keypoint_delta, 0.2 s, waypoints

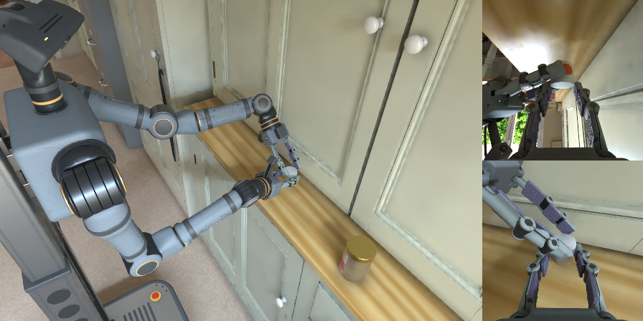R 159 781 835, 65 33 68, 73 0 -69, 41. L 164 750 844, 43 70 -56, 80 -1 60, 42. Camera 838, 0 65 76, 100 0 0

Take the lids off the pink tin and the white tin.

R500500501509499491493500507 L500492500490501493508501506
